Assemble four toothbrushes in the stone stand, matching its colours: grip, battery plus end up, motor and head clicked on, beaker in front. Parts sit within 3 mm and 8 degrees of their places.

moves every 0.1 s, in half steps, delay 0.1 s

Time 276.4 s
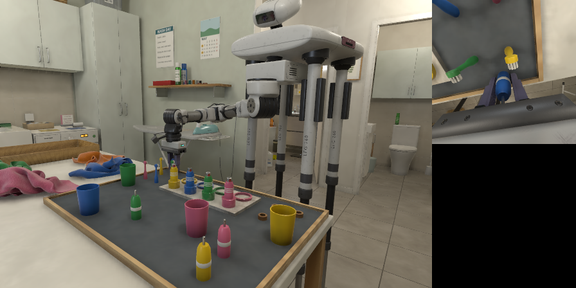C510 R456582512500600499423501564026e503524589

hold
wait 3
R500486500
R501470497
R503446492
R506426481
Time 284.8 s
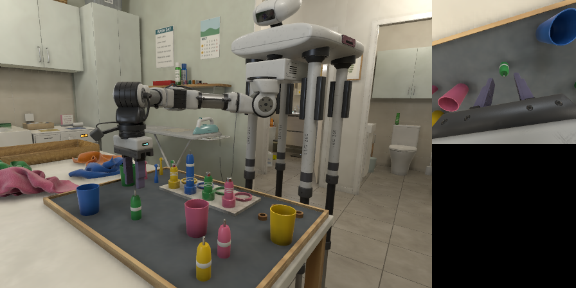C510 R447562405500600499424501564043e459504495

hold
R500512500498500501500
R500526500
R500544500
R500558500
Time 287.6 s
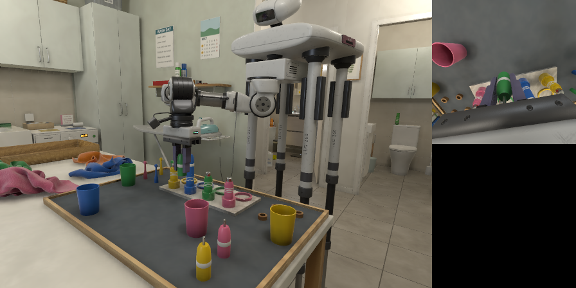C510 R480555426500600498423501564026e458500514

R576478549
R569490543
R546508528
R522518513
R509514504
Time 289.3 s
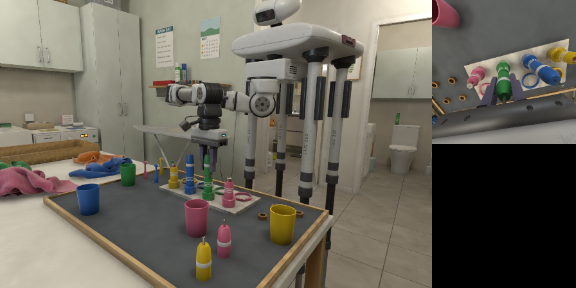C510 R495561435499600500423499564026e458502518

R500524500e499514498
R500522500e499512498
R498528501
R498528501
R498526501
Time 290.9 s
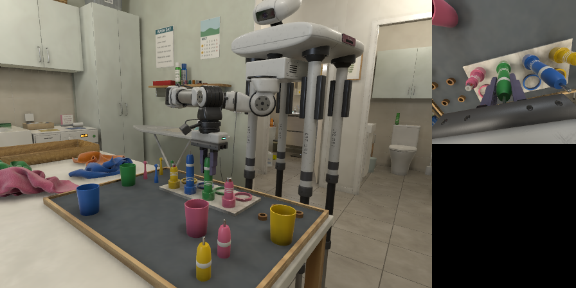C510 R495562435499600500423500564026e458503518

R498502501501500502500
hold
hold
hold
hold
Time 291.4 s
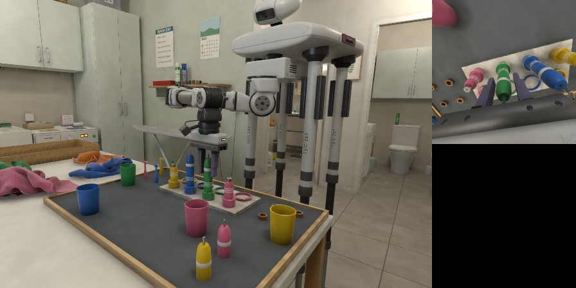C510 R495563435498600500423499564039e458503517

hold
R500488500
R500470500
R500442500
R502418499
R503404492
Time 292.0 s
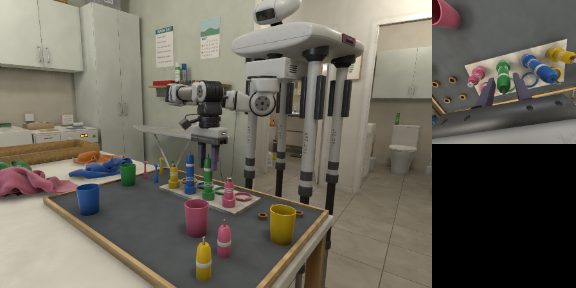C510 R495554435498600500423499564039e459497517

R506400481500500500504
R508412458
R511430434
R515462414499500498500
R515494402499500498500
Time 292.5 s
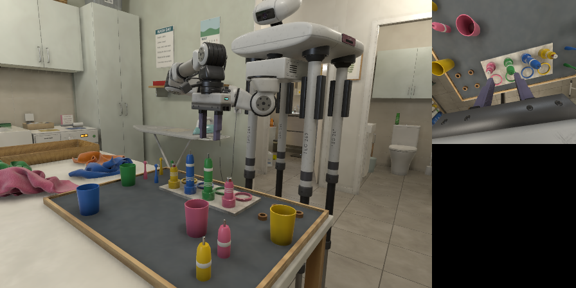C510 R496531424498600500424499564043e461486503

R515518398
R515532401499500498500
R515542402
R513548406
R514552408
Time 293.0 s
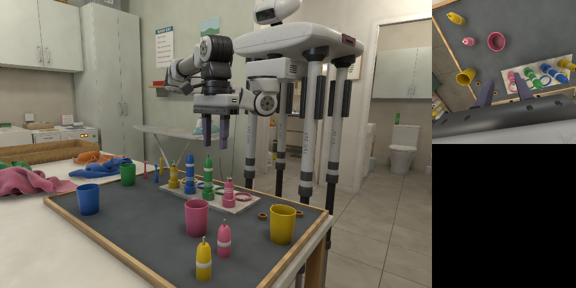C510 R500538397500600500424500564043e466489478

R514554408497500499500
R513558410
R512560413
R512564422
R509566435
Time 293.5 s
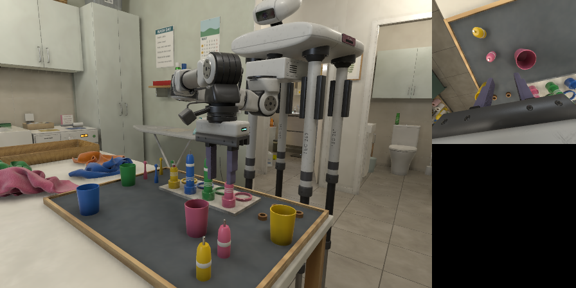C510 R504552373501600500423501564043e476497458

R504554460
R502538481
R499520494
hold
hold
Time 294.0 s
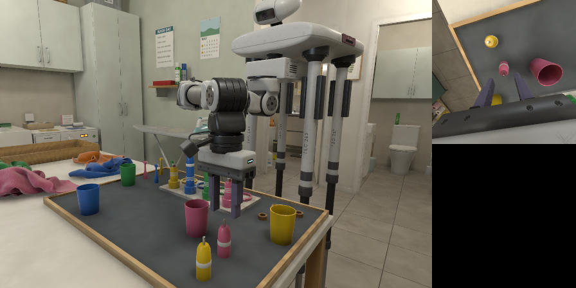C510 R505562366501600499423501564043e480502453

hold
R500512500
R500526500
R500544500
R500556500
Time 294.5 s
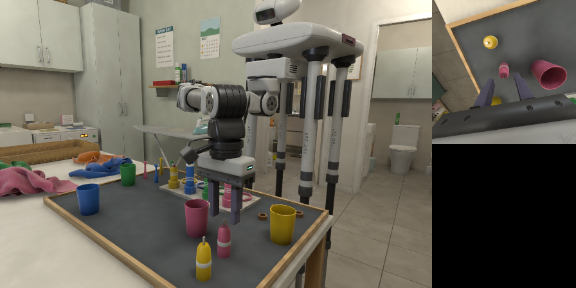C510 R505568366500600499423501564043e480504453

R500562500
R500562500
R500548500
R500532500500500500460
R500516500500500500460
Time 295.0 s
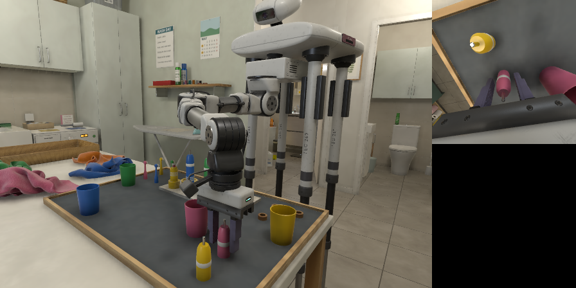C510 R505582366501600499423501564043e480511452

R500506500500500500460
hold
R500500500
R500500500500500500470
hold
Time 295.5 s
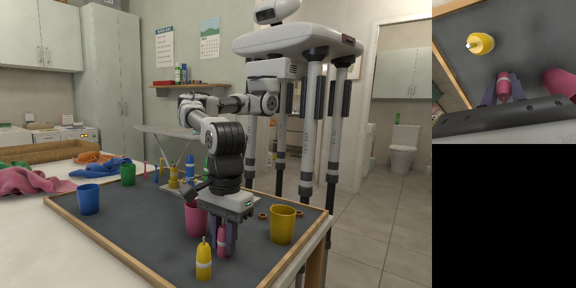C510 R505582366501600499423501564026e480512452

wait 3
R501488502
R502472508
R503454528
R504444552
R505440572
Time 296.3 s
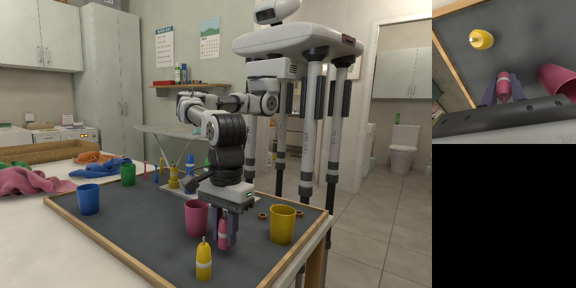C510 R505575370500600499423501564026e476507457

R508442581
R508448586e460476567
R508452590
R509454592
R509454592
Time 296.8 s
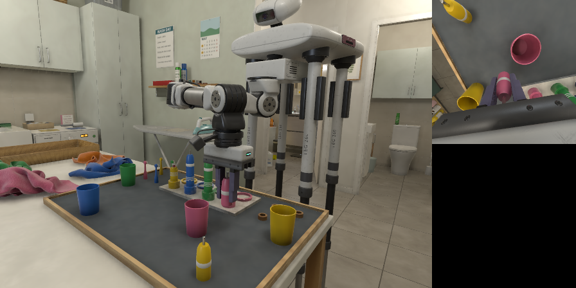C510 R508561392500600498423501564026e466499476

R508460595
R508464595
R509478592
R509492583
R506508555
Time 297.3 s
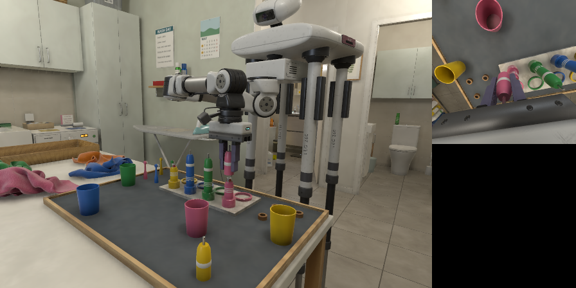C510 R510552417501600498423501564026e460494496

R502518526
R500514509
hold
R500500500
hold
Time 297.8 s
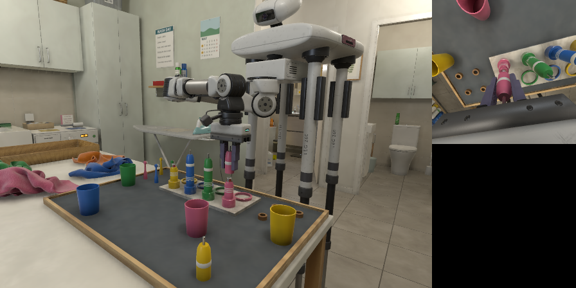C510 R511554423501600499423501564026e460495498

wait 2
R499508498
R499516498
R499520498501500502500
R500522500
R500524500
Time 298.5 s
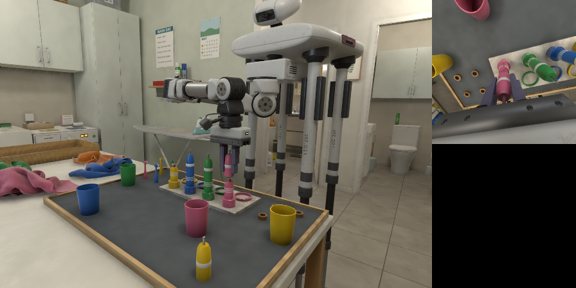C510 R511558422500600499423500564026e460497497

R500524500
R500524500
R500524500
R500522500
R498528501
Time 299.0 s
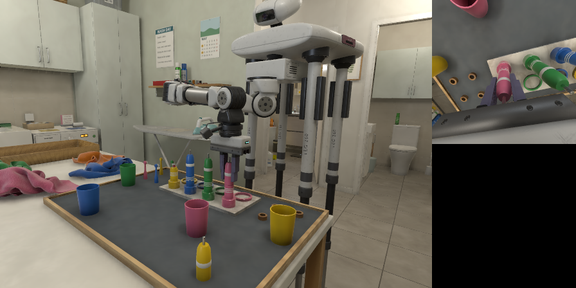C510 R511563422500600499423501564026e459499497

R498530501500500500500
R498528501
R497520499
R497510499
R497502499
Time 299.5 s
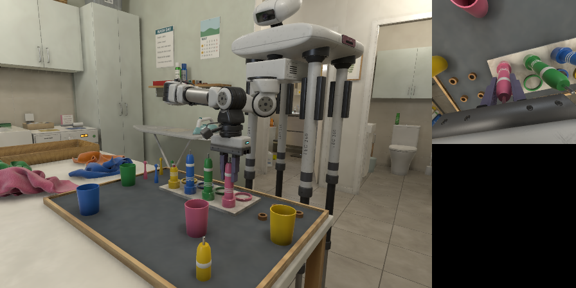C510 R511563422500600499423501564026e459499497

R500496500
R500494500
R500494500
hold
hold
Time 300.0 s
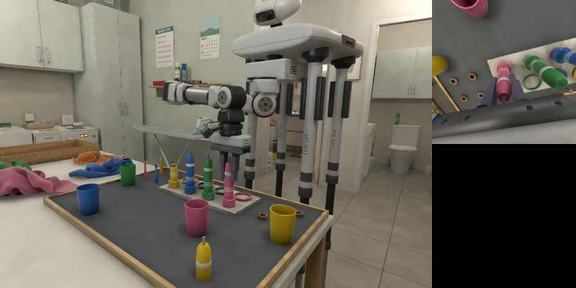C510 R511562422500600499423501564026e459499497

R500504500
R500506500500500500513
R500506500
hold
hold
hold
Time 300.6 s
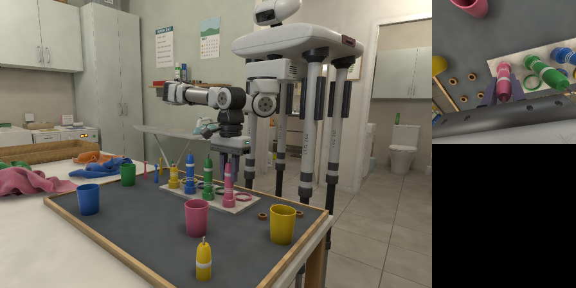C510 R511563423500600499423501564030e459499497

hold
hold
hold
R500484500
R500464500
R500436500
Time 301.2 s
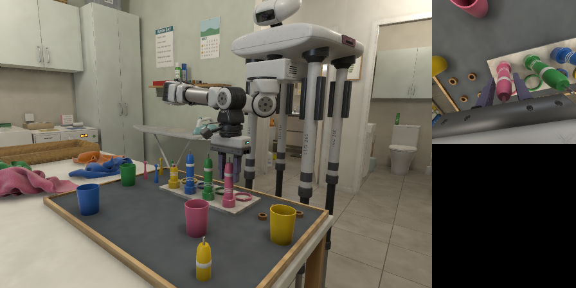C510 R511561422500600499423501564039e460497498

R500412500
R500400496
R499402489500500500504
R494430462
R489466434501500497500
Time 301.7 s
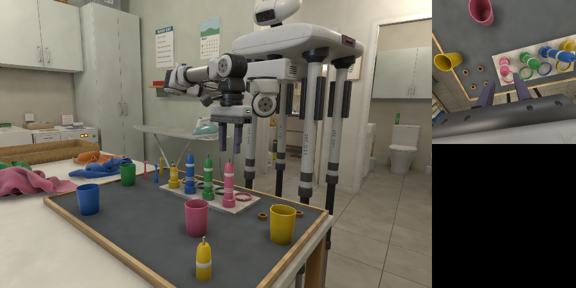C510 R510537421499600498423501564040e462486496

R482502412
R479522401
R479530396
R481534395
R480534394
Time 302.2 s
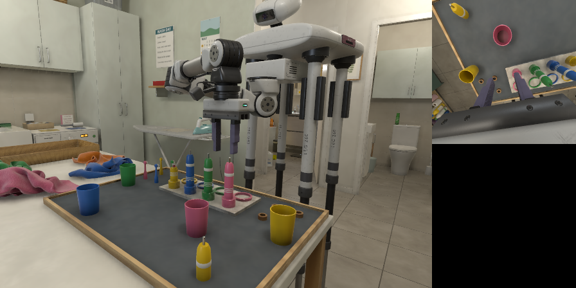C510 R505540396501600500423501564043e468489475

R478534395
R478534395
R478532395
R478532395
R480536398498500501500
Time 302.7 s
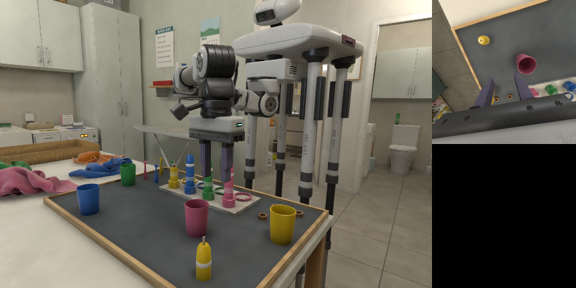C510 R499548367501600500423501564043e481495453

R483550410
R484560429
R490556458
R495542482
R497524495
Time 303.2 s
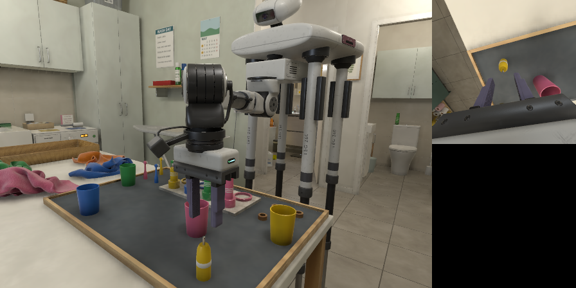C510 R495561349501600500423501564043e494503440

hold
hold
hold
R500510500
R500524500
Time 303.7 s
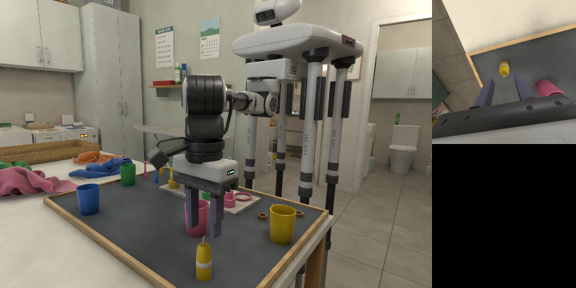C510 R495563349500600499423501564043e494504440

R498544501
R497556499
R500564500
R500562500
R500548500
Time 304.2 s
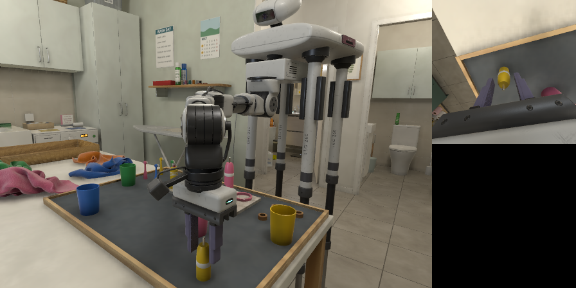C510 R495578349500600500423501564043e494511439

R500530500498500501460
R500516500498500501460
R500508500500500500460
R500502500500500500461
hold
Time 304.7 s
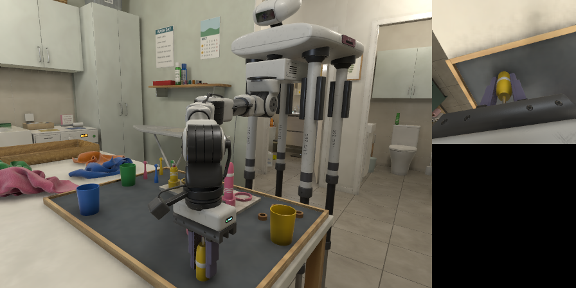C510 R495582349500600499423501564026e494513439

hold
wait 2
R500486500
R499470503
R494444519
R490426537
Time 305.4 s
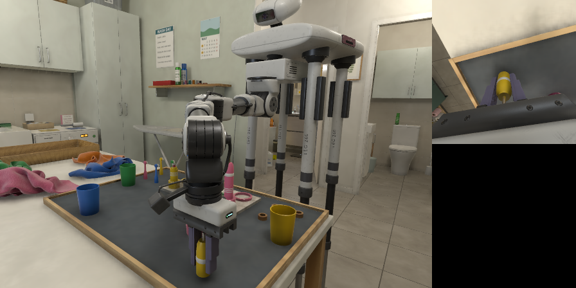C510 R495579349500600499423501564026e493512440

R483424558
R478434576502500499500
R474448590
R472458595
R472466599
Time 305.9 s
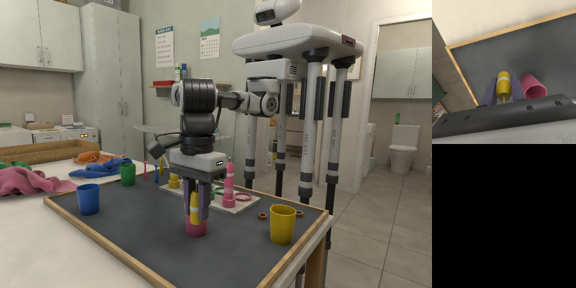C510 R489561369500600498423501564026e474500461

R470472600
R470476600
R471480602
R471480602e467492598
R469480603e472498599
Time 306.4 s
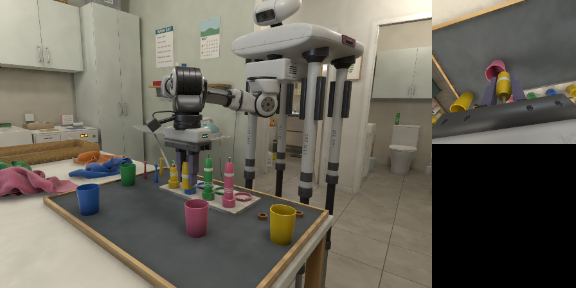C510 R482553396500600498423501564026e462496488

R469480603e479496600
R471480602e486492601
R471480602
R469482603
R469484603
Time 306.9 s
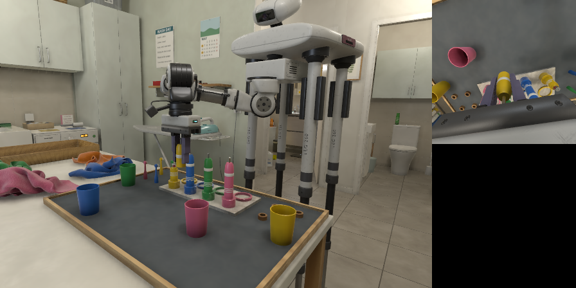C510 R474548424500600498423501564026e459494516

R469488603
R472494604
R471504602
R473522592
R476536577
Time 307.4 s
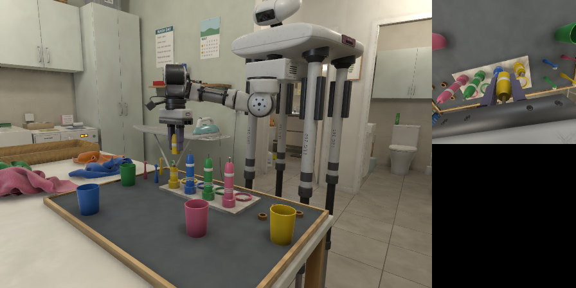C510 R467547451500600498424501564026e465496544

R486540548
R495534521
R498518505
R500506500
hold
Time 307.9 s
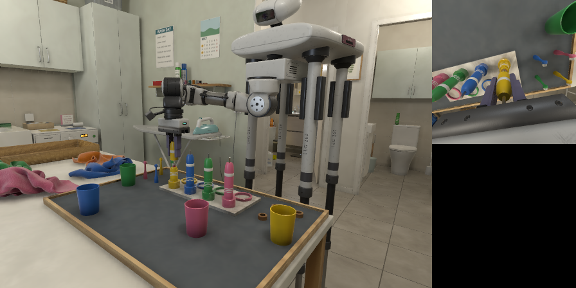C510 R464555460500600499423501564026e467500551

hold
R497508499501500502500
R497518499
R500526500
R500530500
R498530501
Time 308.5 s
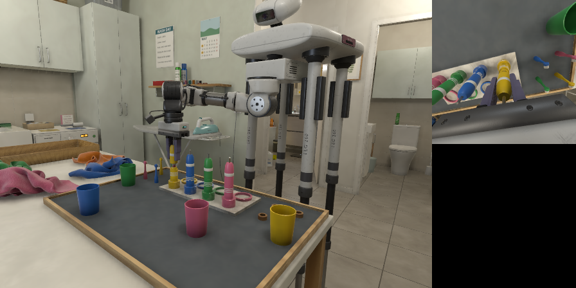C510 R464559460500600499423500564026e467502551

R500530500
R500528500
R501526502501500502500
R500528500
hold
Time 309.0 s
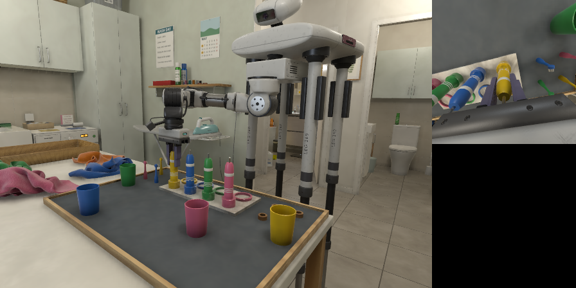C510 R464563460498600499423500564026e467504551

R498518501
R498510501
R498502501
R498494501500500500500
R498492501
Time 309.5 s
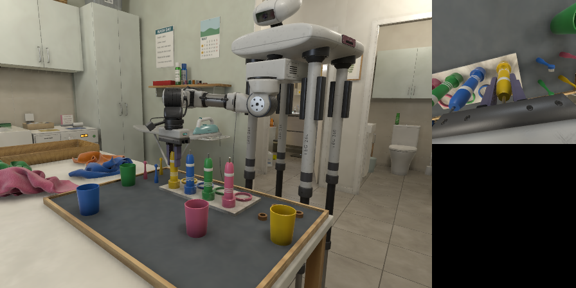C510 R464563460499600499423500564026e467504551

R500494500
hold
hold
R500504500
R500506500500500500513
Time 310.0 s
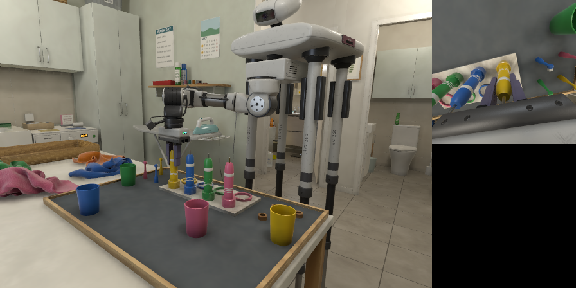C510 R464562460499600499423500564026e467503551

R500506500
hold
hold
hold
hold
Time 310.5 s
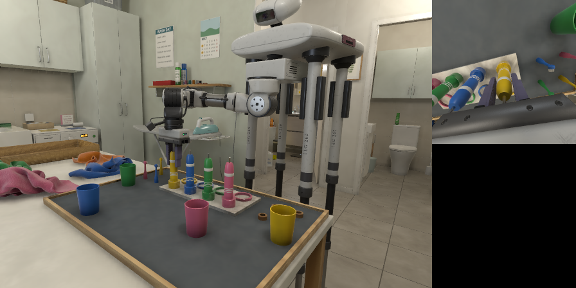C510 R464563460499600499423500564039e467504551

hold
hold
R500484500
R500464500
R500434500
R500410500
